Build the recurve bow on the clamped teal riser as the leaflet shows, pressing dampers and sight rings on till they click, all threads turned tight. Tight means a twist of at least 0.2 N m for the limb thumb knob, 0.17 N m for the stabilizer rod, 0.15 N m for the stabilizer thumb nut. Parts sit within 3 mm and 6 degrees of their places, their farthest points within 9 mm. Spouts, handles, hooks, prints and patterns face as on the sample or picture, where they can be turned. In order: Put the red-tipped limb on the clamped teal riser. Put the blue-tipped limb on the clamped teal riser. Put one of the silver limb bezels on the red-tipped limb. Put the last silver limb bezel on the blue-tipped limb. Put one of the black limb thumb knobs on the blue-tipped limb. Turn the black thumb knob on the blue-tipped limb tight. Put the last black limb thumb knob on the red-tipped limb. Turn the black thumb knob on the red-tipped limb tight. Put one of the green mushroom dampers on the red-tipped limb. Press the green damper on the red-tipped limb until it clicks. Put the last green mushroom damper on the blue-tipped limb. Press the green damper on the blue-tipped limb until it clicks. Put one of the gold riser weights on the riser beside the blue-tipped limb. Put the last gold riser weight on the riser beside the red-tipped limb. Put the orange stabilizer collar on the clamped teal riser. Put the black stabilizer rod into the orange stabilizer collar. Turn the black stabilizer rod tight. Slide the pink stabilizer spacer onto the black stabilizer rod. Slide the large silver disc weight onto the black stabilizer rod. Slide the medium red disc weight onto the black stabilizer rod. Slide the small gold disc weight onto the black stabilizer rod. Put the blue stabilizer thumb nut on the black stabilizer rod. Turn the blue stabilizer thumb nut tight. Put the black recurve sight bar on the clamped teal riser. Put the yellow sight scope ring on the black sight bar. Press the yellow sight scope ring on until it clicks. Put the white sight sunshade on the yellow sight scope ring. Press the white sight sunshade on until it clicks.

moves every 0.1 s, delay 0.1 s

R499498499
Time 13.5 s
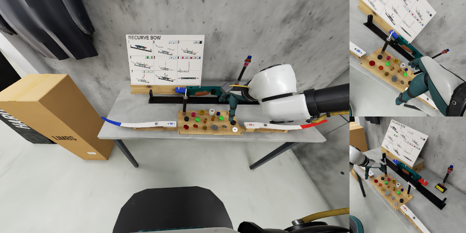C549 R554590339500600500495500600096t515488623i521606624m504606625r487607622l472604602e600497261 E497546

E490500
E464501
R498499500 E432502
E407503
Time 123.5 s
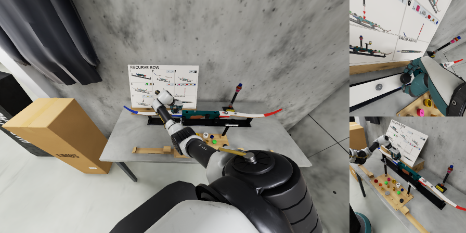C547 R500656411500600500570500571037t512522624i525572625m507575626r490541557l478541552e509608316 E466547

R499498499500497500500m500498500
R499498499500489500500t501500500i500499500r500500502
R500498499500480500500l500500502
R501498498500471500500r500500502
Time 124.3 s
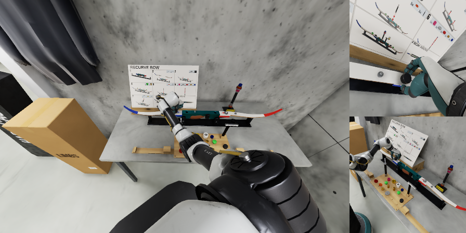C547 R500656411500600500524500597037t514521624i524573625m506573625r490540565l478539559e521616311 E466547

Ri500495500m500495500
Rt500503501i500495500m500499500
hold
Rt500504500i499500500
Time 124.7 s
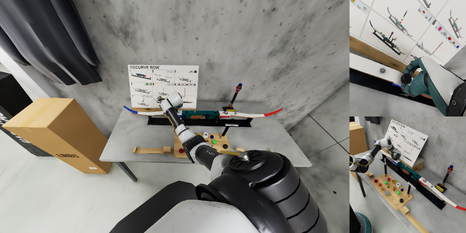C547 R500656412500600500517500599028t515525624i524567625m506569626r490540566l478539559e522617311 E466547

R500498498t500506498i499497499m500495498
Rt501514496i499492498m500491497r500500498l501501498
Rt502521493i498487496m499487495r500500497
Rt502521493i498487496r500500497l501500497
R500497498501502499500t502522492i498487496m499487495r500500497l500500498
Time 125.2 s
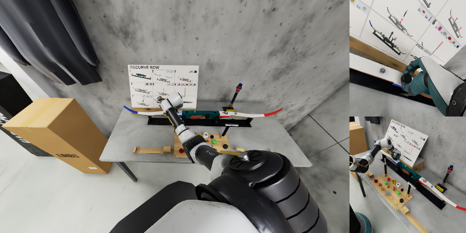C547 R500656411499600500517500598024t515528624i524566625m506568625r490540564l479540557e522617311 E466547

R500497498501508499500t502522493m500487496r500500497l500500498
R500497498500514500500r500500497l500500498
R500497499500520500500t502521493r500500497l501501498
R500498498500525500500
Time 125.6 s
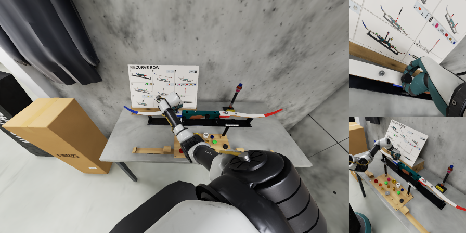C547 R500656411500600500534500594023t512529624i524565625m507568626r490540560l479540554e518615312 E466547

R501497498500527500500t506521493i498489497m499486495r500501498l500501498
R501497498500526500500
R502497497500523499500t511519495i498491498m499486495r499501498l500500498
R502497496500518499500t513517496i498493498m499488496l500501499
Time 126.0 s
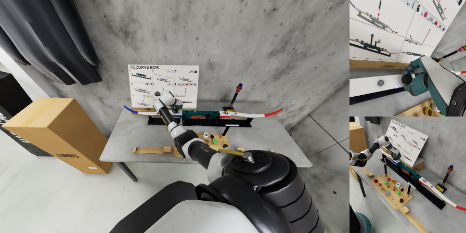C547 R500656412499600501561500579022t507529623i525563625m507569626r490541558l479541552e513612314 E466547

Rt514515496i498494498m499489496r500501499l500501499
R502497496499504500500t515512497i498495498m499490496r500502499
Rt511509498i498496499m499491497
R503498496t505510497i497495498m499487495
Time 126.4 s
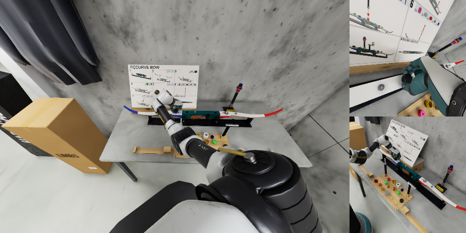C547 R500656411499600501569500572022t517530624i525563625m507570626r490542556l478542551e510609315 E466547

Rt500512497i498493498m499486495
Rt499505499i499497499m499494498
Rt499499500i501501500m500501500
Rt500497500i500503500m500503500
Rt499495500i500505500m500504500
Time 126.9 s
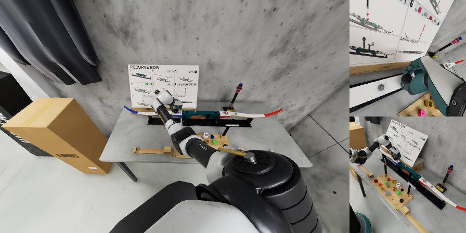C547 R500656411500600500570500572025t520529624i526566625m507572626r490543556l478542551e510608316 E466547

Rt498492501i499508500m500506500r500499502l500499501
Rt497492501i499508500m500502500r500498506l500499503
Rt497495500i498506500m500499499r500500505l500499503
Ri499501500r500499503l501498505
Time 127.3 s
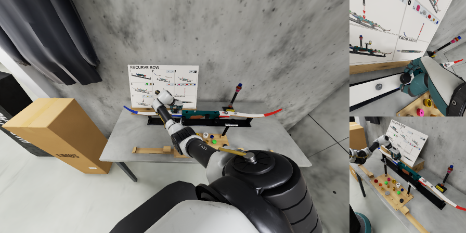C547 R500656411500600500570500572040t517521625i524575625m507575626r490541561l478541554e509608317 E466547

R499494499r500500502l500499503
R500489499t499498500i500499500m500501500r500500502l500500503
R507485493500502500500i500501500r500500502l500500502
R517485486500504500500i500501500r500500502l501499502
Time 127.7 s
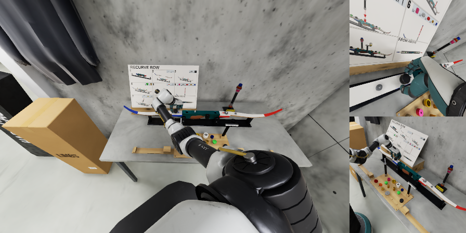C547 R501654411500600500570500571040t516519624i524574625m507574625r490541563l478540557e509608317 E466547

R529493476500506500500r500500502l501500501
R538502469500507500500r500500502l501500501
R543508465500508500500r500499501l500500501
R543509463500508500500r500499501
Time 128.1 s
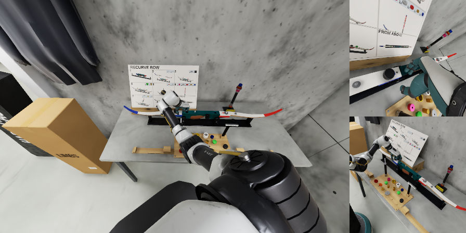C547 R516653400500600500577500564042t515519624i524575625m507575625r490541566l479539559e523619308 E466547

R542510463500509499500
R541510463500509499500
R541510463500508500500
R542510463500508500500
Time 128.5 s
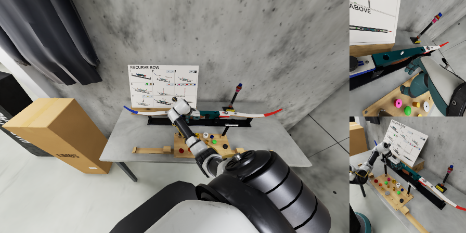C547 R531657387500600501583499555042t515518624i524575625m507575625r490540566l479539560e536625300 E466547

R543510463500509500500
R543510464499509500500
R544510466499508500500
R545510467499508499500
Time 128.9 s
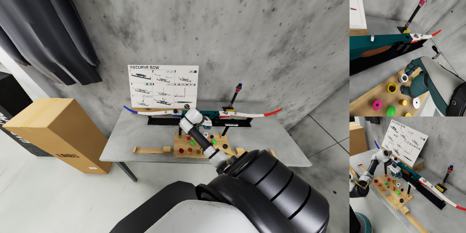C547 R548662372500600501590500545042t515518624i524575625m507575625r490540566l479539560e557626289 E466547

R545509469500508499500
R546508471500508500500
R549507474500508500500
R551507477499508500500
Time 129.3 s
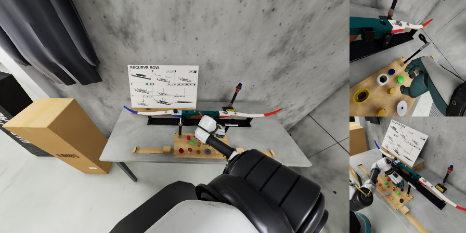C547 R567667360500600501594499534042t515518624i524575625m507575625r490540566l479539560e582616282 E466547

R546508481499508500500
R538509485499506500500
R525510491500504500500
R512510496500502500500
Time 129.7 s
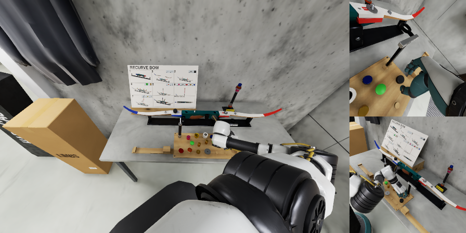C547 R585671353500600500597500525042t515518624i524575625m507575625r490540566l479539560e602590285 E466547

R503508498
hold
hold
hold
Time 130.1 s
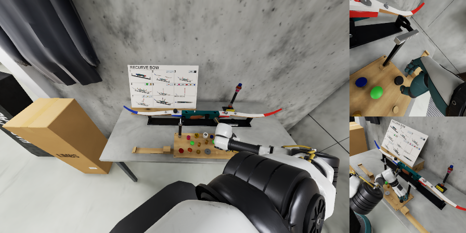C547 R587674352500600500597500524042t515518624i524575625m507575625r490540566l479539560e602591283 E466547

hold
hold
R498498501
R498499502
R498499501
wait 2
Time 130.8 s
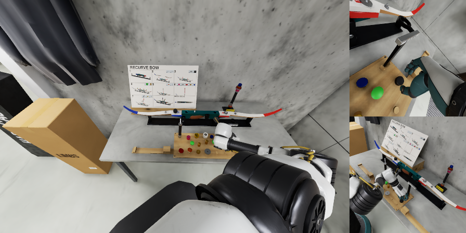C547 R587674352500600500597500524042t515518624i524575625m507575625r490540566l479539560e602592283 E466547

R499502500500502500500
R499506501500504500500
R499512501500506500500
R498516500500507500500
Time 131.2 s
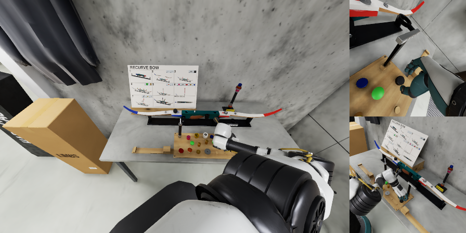C547 R587675352500600500598500522042t515518624i524575625m507575625r490540566l479539560e600596281 E466547

R498518499499505500500
R498516500499503499500
R499512500
R499508500
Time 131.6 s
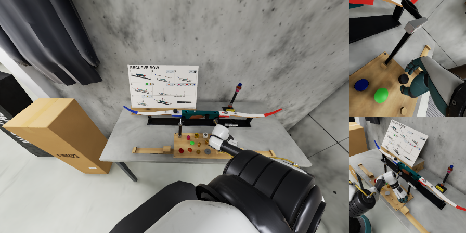C547 R587683352500600499599500515042t515518624i524575625m507575625r490540566l479539560e592607278 E466547

R499503500
hold
hold
Rt500506500i500494500m500494500
Rt500502500i500499500m500499500
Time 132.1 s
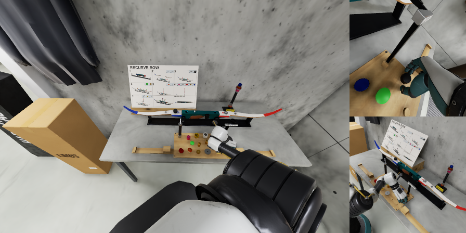C547 R587685352500600499599500514042t515518624i524575625m507575625r490540566l479539560e590610277 E466547

Rt500507499i500497499m499497499r500500499l500500499
Rt500504500i500495500m500495500r499500500l501500500
Ri500496500m500495500r499500500
Rt500502500i500496500m500496500r500500501
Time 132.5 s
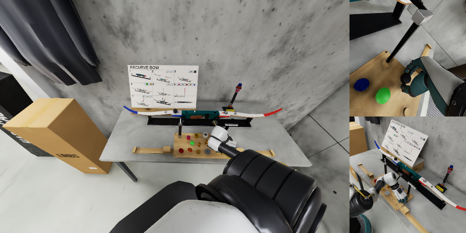C547 R587685352500600499599500514031t515525624i524570625m506570625r490540566l479539559e590610277 E466547

Rt500503500i500495500m500495500
Rt500499500m499500500
Rt500505499i499499499m500498499r500500499l500500499
Rt501512497i499498499m500496498r500500497l500500498
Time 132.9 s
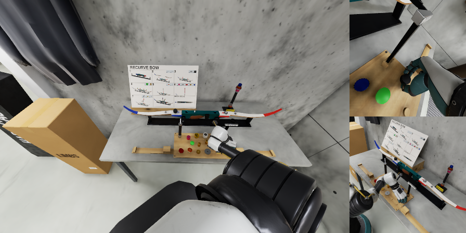C547 R587685352500600499599500514027t515524624i524566626m506567625r490540566l479539560e590610277 E466547

Rt501514497i499497499m500495498l500500497
R499493500i499495499r500500497
R498486500i499493498m500493498r500500497l501501497
R495475501501499500500r500500497
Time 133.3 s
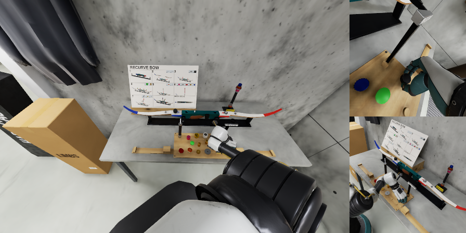C547 R587684352500600499599500514025t516527624i523567625m506567625r490540563l479539557e590609277 E466547

R489466503501497500500t501512497r500500497l501501498
R477459505500493499500r500500497l500500498
R467458508500489499500t501514497l500500498
R461458512500486498500t501514496m500493497r500501498l500500498
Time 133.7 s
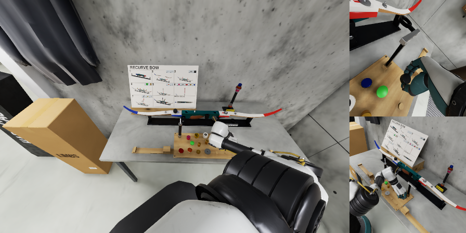C547 R582672353501600501598499519025t516527624i523567625m506566625r490540560l479540554e597600282 E466547

R461460517500484498500r500501498l500501498
R466464524500482499500i499493498
R476468532500481499500
R492475540500481499500r499501499l500501499
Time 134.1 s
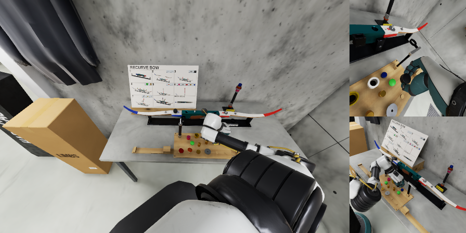C547 R568656360503600501592497540024t516527624i523567625m507566625r490541557l479541551e595601286 E466547

R506480546500481499500
R519487547500482500500
R528491547500483501500m499493498r500502499
R533495545500485501500
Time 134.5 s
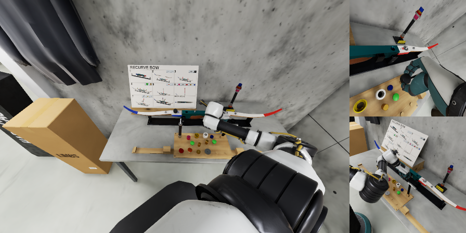C547 R571648380503600501576497565024t516527624i523566625m507566625r490542556l478542551e599582299 E466547

R535497543500486501500
R538499542501486501500
R539499541501487500500
R535501536501489500500
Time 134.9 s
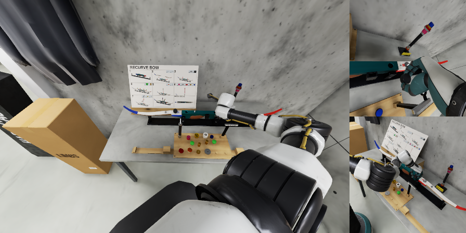C547 R584647396502600501563498578024t516527624i523567625m506566625r490543555l478542550e599578303 E466547

R529505529500490501500
R518507518500494500500
R508509508501497500500
R502506501
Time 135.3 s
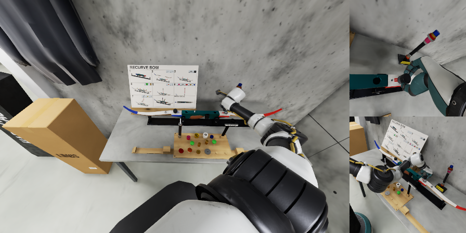C547 R596649408501600501551499586024t516527624i523567625m506566625r490543555l478542550e591589305 E466547

hold
hold
hold
hold
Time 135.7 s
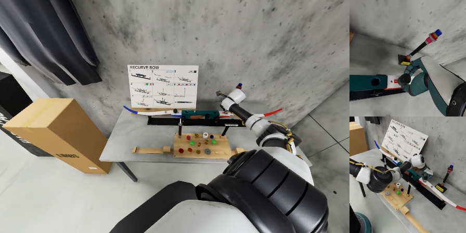C547 R597651409501600502550498586024t516527624i523567625m506566625r490543555l478542550e590591306 E466547

Rt500514496
hold
R500498497
hold
R499498498
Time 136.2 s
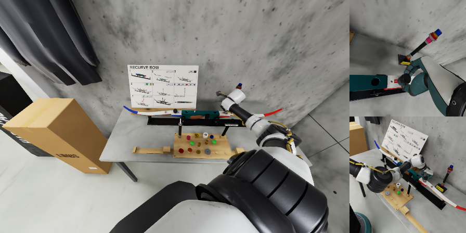C547 R597651409501600502551498586024t515527624i523566625m506566625r490543555l478542550e590591305 E466547

hold
hold
hold
R499501498
R499503498
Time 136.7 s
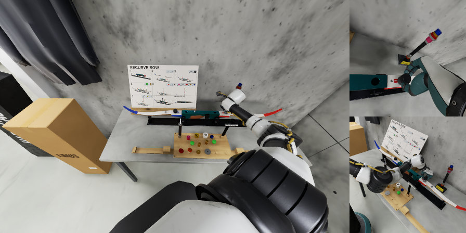C547 R597651409501600502551498586024t515527624i523566625m506566625r490543555l478542550e590591305 E466547

R499505498
R500504499500500499500
R499504499
R499504499
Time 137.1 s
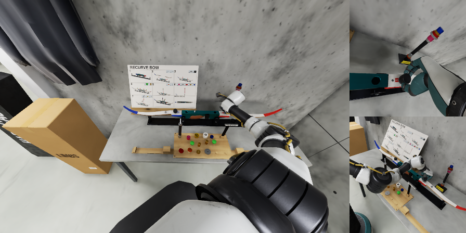C547 R597653409501600502551498586024t515527624i523566625m506566625r490543555l478542550e589593305 E466547

R499503498
hold
R498498498
hold
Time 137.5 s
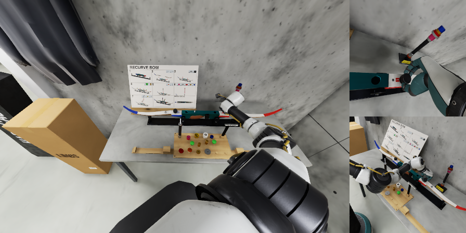C547 R597655409502600502551498586024t515528624i523567625m506566625r490543555l478542550e588595305 E466547

hold
R498498498500507500500t501517495i499491498m500489496
R498498498500514500500t502518495i499490498
R498498499500523500500
R498498499500529500500
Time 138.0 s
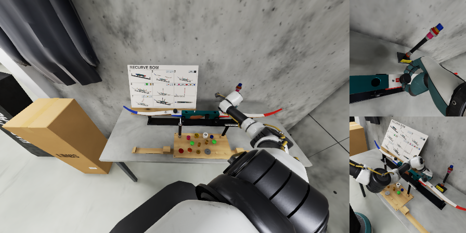C547 R597655409502600502558498581024t514528624i524567625m506567625r490543555l478542550e585597306 E466547

R498498499500532500500
R498499499500531500500
R498498498500527500500
R498498498499521500500t502514496i499493498m500492497
